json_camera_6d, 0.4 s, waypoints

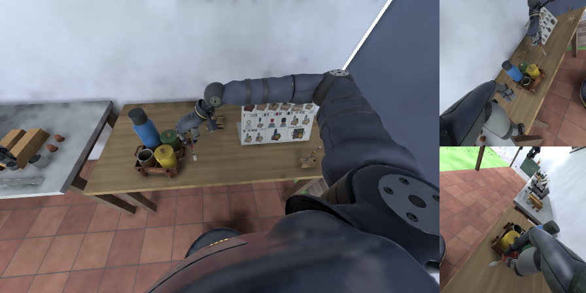R -115 -17 578, -1 59 81, -100 7 -6, 2, tips 15 37 124, 24 53 125, 6 56 125, -10 42 56, -22 42 51. L -520 70 332, 1 59 81, -44 73 -52, 56, tips 15 -11 125, 24 -82 125, 6 -82 125, -10 -40 66, -21 -40 59. Base. Head -24 54. Camera 710, 0 -59 -81
{"right": {"position": [-0.115, -0.017, 0.578], "rotation": [0.096, 0.802, -0.590, -0.995, 0.072, -0.063], "gripper": 0.002, "thumb": [0.015, 0.037, 0.124], "index": [0.024, 0.053, 0.125], "middle": [0.006, 0.056, 0.125], "ring": [-0.010, 0.042, 0.056], "little": [-0.022, 0.042, 0.051]}, "left": {"position": [-0.520, 0.070, 0.332], "rotation": [0.897, 0.354, -0.263, -0.441, 0.729, -0.523], "gripper": 0.056, "thumb": [0.015, -0.011, 0.125], "index": [0.024, -0.082, 0.125], "middle": [0.006, -0.082, 0.125], "ring": [-0.010, -0.040, 0.066], "little": [-0.021, -0.040, 0.059]}, "base": [0.000, 0.000, 0.000], "head": [-0.418, 0.944]}

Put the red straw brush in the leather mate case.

{"right": {"position": [-0.247, 0.033, 0.593], "rotation": [0.381, 0.748, -0.543, -0.924, 0.300, -0.235], "gripper": 0.000, "thumb": [0.016, 0.047, 0.121], "index": [0.022, 0.048, 0.124], "middle": [0.006, 0.051, 0.123], "ring": [-0.011, 0.042, 0.056], "little": [-0.021, 0.041, 0.052]}, "left": {"position": [-0.520, 0.070, 0.332], "rotation": [0.897, 0.354, -0.264, -0.441, 0.730, -0.522], "gripper": 0.056, "thumb": [0.016, -0.011, 0.125], "index": [0.024, -0.082, 0.125], "middle": [0.006, -0.082, 0.125], "ring": [-0.010, -0.040, 0.066], "little": [-0.021, -0.040, 0.059]}, "base": [0.000, 0.000, 0.000], "head": [-0.419, 0.944]}
